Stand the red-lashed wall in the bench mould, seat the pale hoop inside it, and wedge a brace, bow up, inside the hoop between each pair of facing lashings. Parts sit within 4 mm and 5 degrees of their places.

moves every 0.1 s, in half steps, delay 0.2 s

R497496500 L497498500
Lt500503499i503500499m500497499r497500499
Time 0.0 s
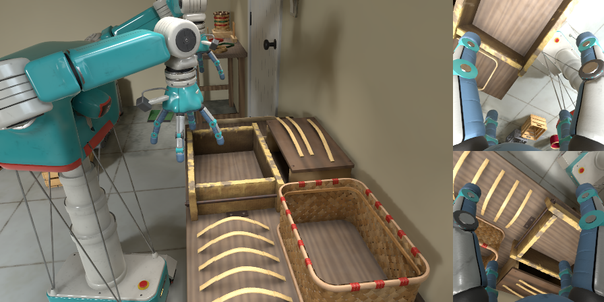C529 R474580414501600499509500600126t500427623i572500623m500572623r428500623e411540379 L474573503500600500491500400126t500573623i573500623m500427623r427500623e448532570

Lt500512494i512500494m500488494r488500494
Lt500523485i523500485m500477485r477500485
Lt500527479i527500479m500473479r473500479
Lt500520482i522500481m500478481r478500481
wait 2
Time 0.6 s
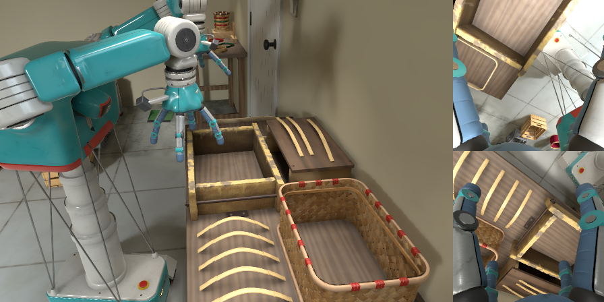C529 R474580414501600499509500600126t500427623i572500623m500572623r428500623e411540379 L474573503500600500491500400126t500601603i600500605m500400605r400500605e448532570

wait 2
Rt500497499i503500499m500503499r497500499
Rt500488494i513500494m500513494r487500494
Rt500477485i524500485m500524485r476500485
Rt500473480i527500479m500527479r473500479
Rt500479482i521500481m500521481r479500481
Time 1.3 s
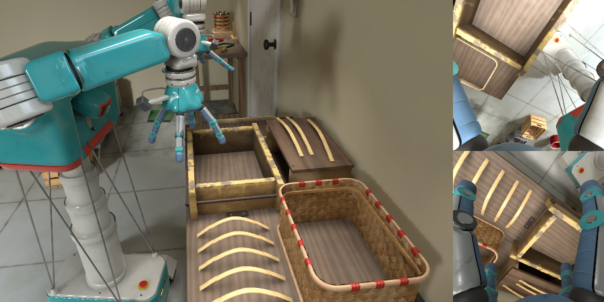C529 R474580414501600499509500600126t500416617i584500618m500584618r416500618e411540379 L474573503500600500491500400126t500604601i604500600m500396600r396500600e448532570

hold
hold
hold
Rt500499499i500500501m500500501r500500501 L499494502i500500501m500500501r500500501
R497492500t500507507i490500509m500490509r510500509 L500488510t500495505i491500509m500509509r509500509
R496488499t500512510i488500510m500488510r512500510 L500484523500498500500t500490508i487500510m500513510r513500510
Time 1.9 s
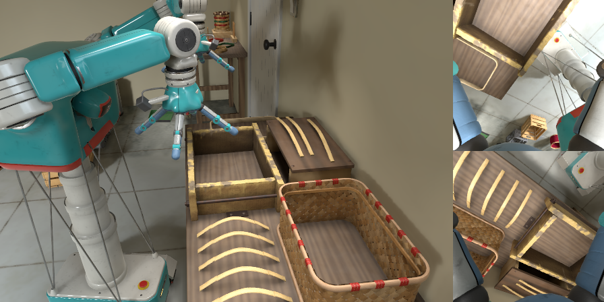C529 R474580414501600499509500600126t500396600i604500600m500604600r396500600e411540379 L474573503500600500491500400126t500604601i604500600m500396600r396500600e448532570

R488492499500498500500t500512509i493500506m500493506r507500506 L502490547500496500500i487500509m500513509r513500509
R480500497500494500500t500508506i499500500m500499500r501500500 L505500566500496500500i488500508m500512508r512500508
R474510498500492500500t500506504i502500497m500502497r498500497 L506514582500496500500t500499498i488500508m500512508r512500508
R474518498500490500500t500505504i510500491m500510491r490500491 L506524592500496500500t500494503i489500507m500511507r511500507
R472526497500486500500t500506504i514500486m500514486r486500486 L508530596500496500500t500493505i496500503m500504503r504500503
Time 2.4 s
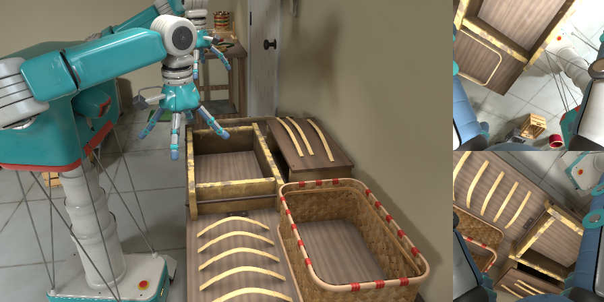C529 R470581413501600499505501600126t500410612i590500614m500590614r410500614e409540377 L475572517500600500494500400126t500593610i586500615m500415615r415500615e448532583

R472532497500486500500t500512508i513500487m500513487r487500487 L507534593500496500500t500488509i496500503m500504503r504500503
R474536495502486501500t500506503i501500499m500501499r499500499 L507540590500496500500t500497502i500500501m500500501r500500501
R475538496502486501500t500502502i501500499m500501499r499500499 L507542590500496500500t500494503i487500506m500514506r514500506
R480534497500488500500t500503502i491500507m500491507r509500507 L507546588502496501500t500497502i498500501m500502501r502500501e474522571
R484528498500490500500t500502501i490500507m500490507r510500507 L507548583t500496503e473520562
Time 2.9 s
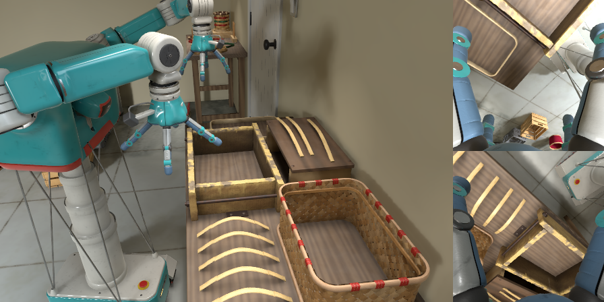C529 R464589412500600500493500600126t500420619i601500604m500601604r399500604e403543372 L478582540500600499497499400126t500583617i580500619m500420620r420500620e444539606

R488524499500492500500t500504502i489500507m500489507r511500507 L505546569500496500500t500497502
R491520498500494500500i488500508m500488508r512500508 L503542555
R496514499500494500500t500501501i488500508m500488508r512500508 L501534536501498498500t500499501
R496508499i488500508m500488508r512500508 L500526517
Rt500499499i496500502m500496502r504500502 L500512507500498500500
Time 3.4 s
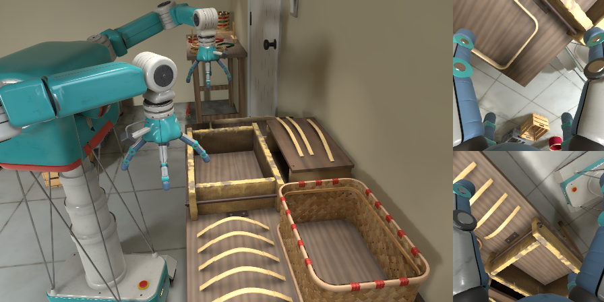C529 R461597412500600500485500599126t500423621i586500615m500586615r414500615e401545370 L480595559500600500501500400126t500578620i577500620m500423621r423500621e438544619

R498498499t500513504i481500507m500481507r519500507 L499502502
Rt500501500i498500501m500498501r502500501
Rt500506502i488500505m500488505r512500505
Rt500494498i505500499m500505499r495500499
hold
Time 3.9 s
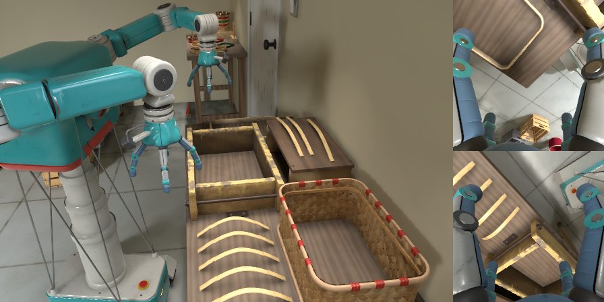C529 R461598411500600500484500599126t500429623i572500622m500572622r428500622e401546370 L480598560500600500502500400126t500578620i577500620m500423620r423500620e438545620

R497496500 L497494500
R497494500
hold
L497496500
hold
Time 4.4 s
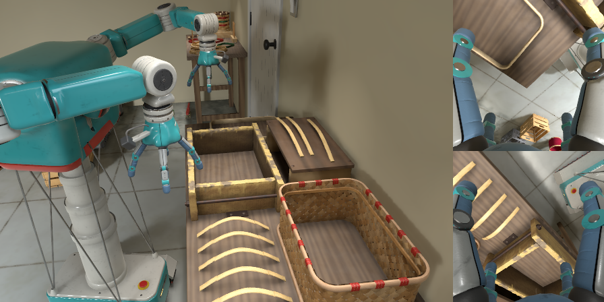C529 R461597411500600500484500599126t500424621i575500622m500575622r425500622e401546370 L480597560500600500502500400126t500578620i577500620m500423620r423500620e437545620

hold
B504500495
B517500482
R500500500 B531499465
L506502495 B541498453
L504500495 B544498449
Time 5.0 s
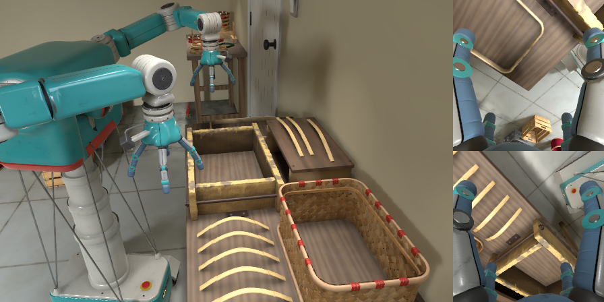C529 R463597406500600500488500599126t500424621i576500622m500576622r424500622e402545367 L488597554501600500497500400126t500578620i577500620m500423620r423500620e450545616

R498496499 B538497459
B525495481
R495496504 L494496505 B512494506
R492492507 B510493525
R496494505 B518494535
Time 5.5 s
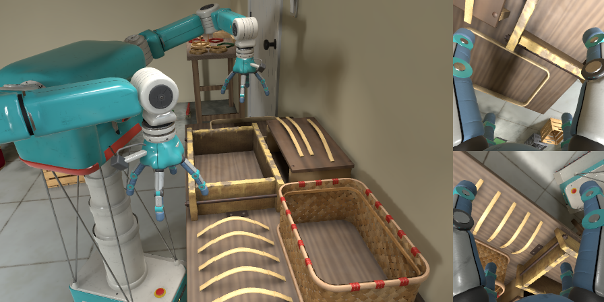C529 R466598392500600500502500600126t500424621i576500622m500576622r424500622e400546362 L511597535500600500484500401126t500578620i578500620m500423620r423500620e480545602

B527496555
R511504498 L508502499 B534497577
R505496506500498500500 B539499588
L496496505 B539502583
B536504571
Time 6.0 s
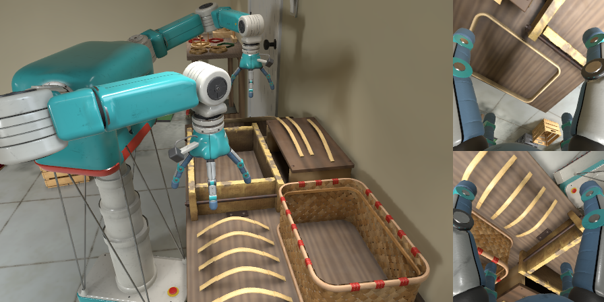C529 R497597403500600500486500599126t500424621i576500622m500576622r424500622e437546362 L518597551500600500499500400126t500578620i578500620m500423620r423500620e478545612

L500498500 B531506552
R496496499 B522508528
L500496497 B511510502
R490496493 L495494494
hold
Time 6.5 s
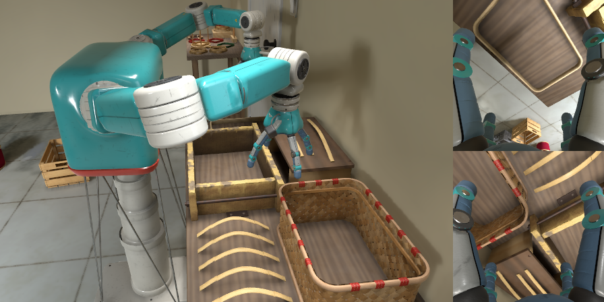C529 R527598420500600500468500595126t500424621i576500622m500576622r424500622e474546369 L522598570500600500517500402126t500578620i578500620m500423620r423500620e470545622

L497498500
hold
hold
hold
hold
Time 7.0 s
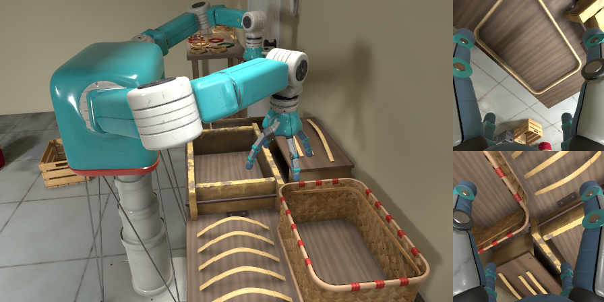C529 R525597418500600500469500595126t500424621i576500622m500576622r424500622e472546368 L522597568500600500516500401126t500578620i578500620m500423620r423500620e472545621

hold
hold
R498488499500496500500 B500500500
R500480497500490500500
R508474493500482500500
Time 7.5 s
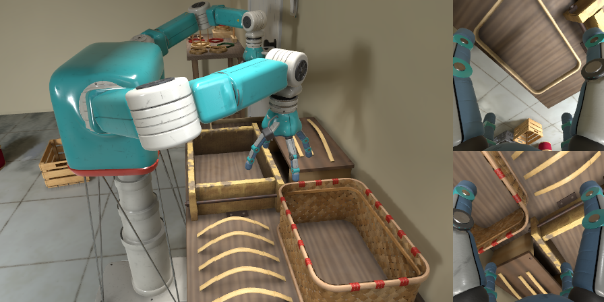C529 R525597418500600500468500595126t500424621i576500622m500576622r424500622e472545368 L522597568500600500516500401126t500578620i578500620m500423620r423500620e472545621

R511470488500476500500
R516472482500470500500
R521478478501466498500
R528488473501464498500
R529494472500464500500
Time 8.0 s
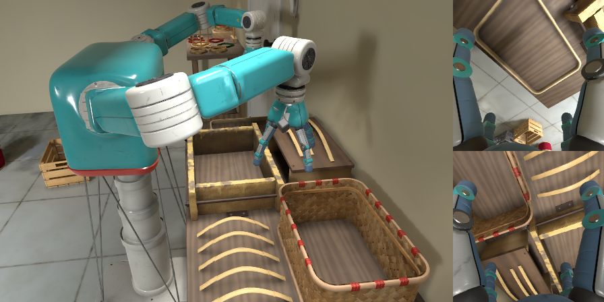C529 R529590414500600500446500584126t500424621i576500622m500576622r424500622e473545369 L522597568500600500516500401126t500578620i578500620m500423620r423500620e472545621

R530498470500466500500
R531502468500466500500
R532508467498466499500
R534510468500464497500
R534514468501464498500
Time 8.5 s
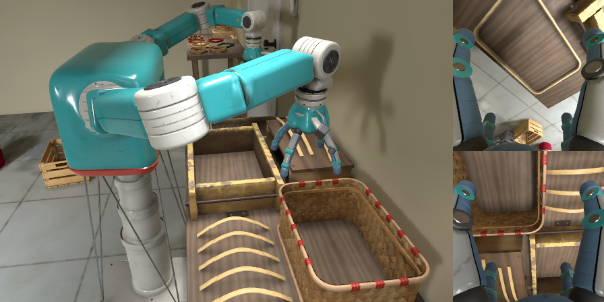C529 R538591405500600500422500562126t500424621i576500622m500576622r424500622e476547370 L522597568500600500516500401126t500578620i578500620m500423620r423500620e472545621

R531516468500466500500
R531520468500466500500
R531524468500464500500
R530528470500464497500
R527532470500466497500
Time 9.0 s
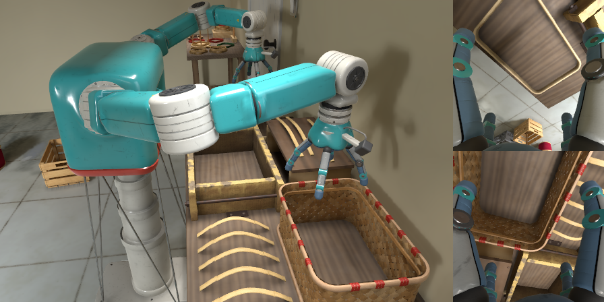C529 R548597397499600500406499533126t500424621i576500622m500576622r424500622e480551373 L522597568500600500516500401126t500578620i578500620m500423620r423500620e472545621

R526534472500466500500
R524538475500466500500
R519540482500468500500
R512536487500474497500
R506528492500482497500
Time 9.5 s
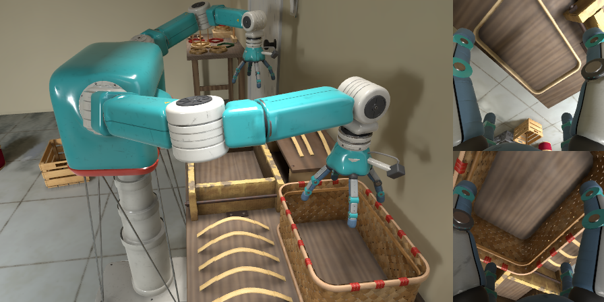C529 R556608390499600500400499499126t500424621i576500622m500576622r424500622e484557376 L522597568500600500516500401126t500578620i578500620m500423620r423500620e472545621

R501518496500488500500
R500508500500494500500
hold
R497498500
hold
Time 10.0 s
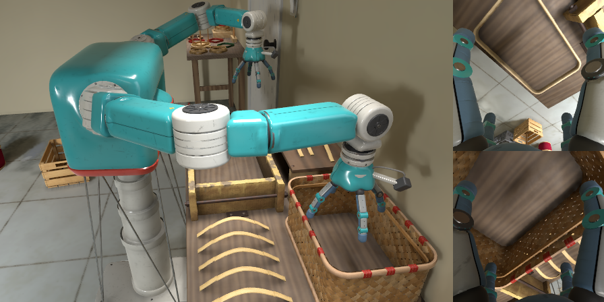C529 R556612389500600500400500491126t500424621i576500622m500576622r424500622e485559376 L522597568500600500516500401126t500578620i578500620m500423620r423500620e472545621

R499496502
R506498509
R512502517500498500500
R521508526
R526510529500498500500
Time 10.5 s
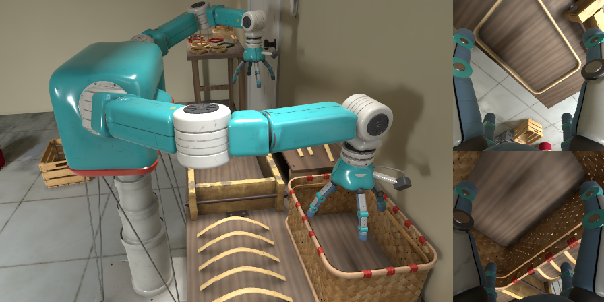C529 R558613391500600500400500490126t500424621i576500622m500576622r424500622e486560377 L522597568500600500516500401126t500578620i578500620m500423620r423500620e472545621

R522508527
R516504519500498500500
R506500509
hold
hold
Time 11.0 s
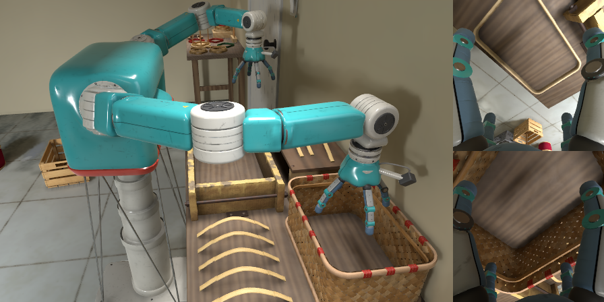C529 R563615397499600500401499489126t500424621i576500622m500576622r424500622e492562384 L522597568500600500516500401126t500578620i578500620m500423620r423500620e472545621

R501512498
R502530497
R501548498
R498556499
R498550499
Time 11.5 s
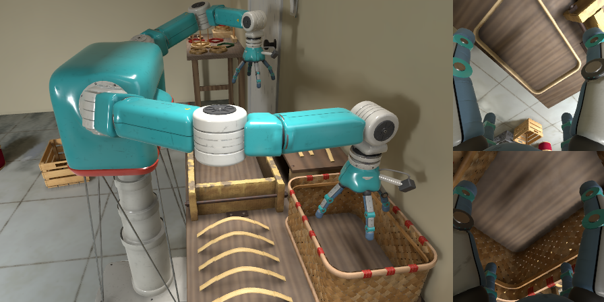C529 R564622396499600500401499489126t500424621i576500622m500576622r424500622e492565384 L522597568500600500516500401126t500578620i578500620m500423620r423500620e472545621

R498536499t500499499i502500499m500502499r498500499
R497522500t500490494i510500493m500510493r490500493
R497514500t500482487i519500487m500519487r481500487
R497508500t500477483i525500481m500525481r475500481
R498504499500502500500t500481484i521500482m500521482r479500482
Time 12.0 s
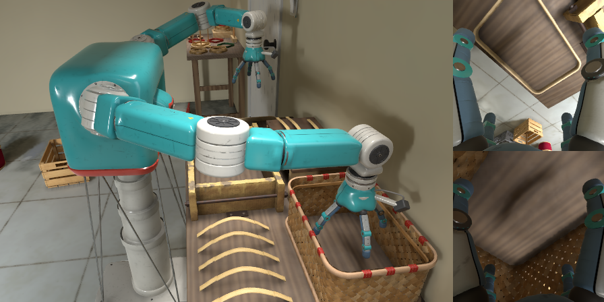C529 R564632396499600500401499489126t500415615i584500616m500584616r416500616e493570385 L522597568500600500516500401126t500578620i578500620m500423620r423500620e472545621

R500502500
Rt500488488m500513486
Rt500487486m500515482
Rt500486484m500517479
Rt500485482m500519476
Rm500521473
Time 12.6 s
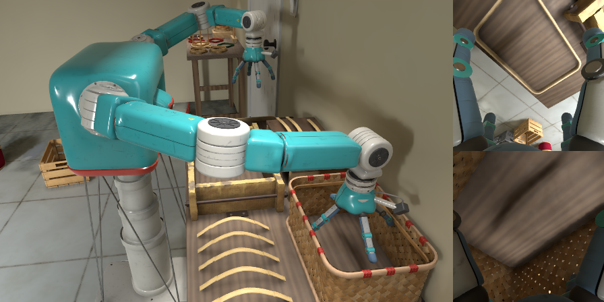C529 R564633396499600500401499490126t500406609i602500602m500593611r398500602e493570385 L522597568500600500516500401126t500578620i578500620m500423620r423500620e472545621

R497500500500500497500t500484482m500523470
Rm500524466
Rt500483480m500525463
R498502499t500483480m500526460
Rt500482479m500526457
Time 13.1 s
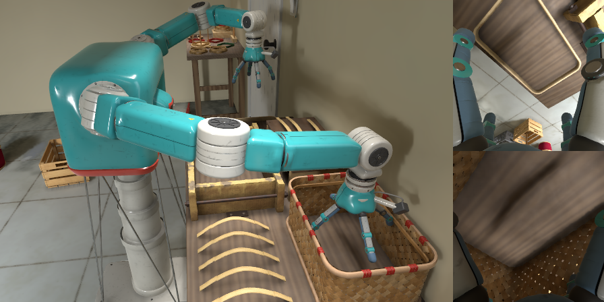C529 R564633396499600500401499490126t500406608i602500603m500593611r398500603e493570385 L522597568500600500516500401126t500578620i578500620m500423620r423500620e472545621

Rm500526454
R498500499t500480477m500527452
R498488499m500527451
R498472499t500479476m500527450
R497444500t500478475m500526450
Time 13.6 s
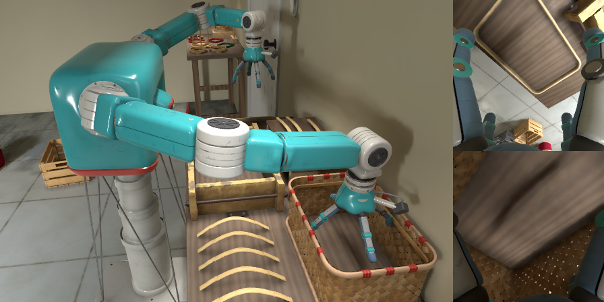C529 R564633396500600500401500490126t500409609i602500603m500595609r398500603e492570384 L522597568500600500516500401126t500578620i578500620m500423620r423500620e472545621

R497420500t500477474m500526449
R496404505m500526449
R493396510m500527448e496446502
R477402528t500478474m500527448
R461416548m500528447
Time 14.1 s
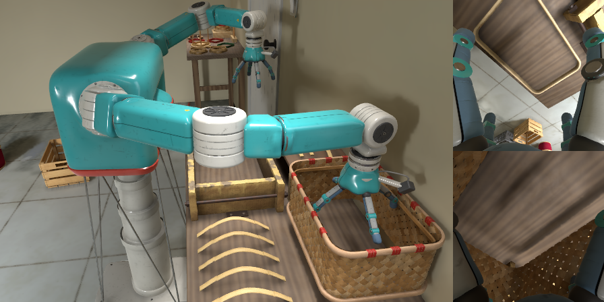C529 R563612397500600500401500490126t500409608i602500603m500594610r398500603e491559384 L522597568500600500516500401126t500578620i578500620m500423620r423500620e472545621

R448436566t500478474m500528447
R442450577t500478474m500527447
R437464583t500478474m500527447
R435472583t500478474m500527447
R435478583t500478474m500527447
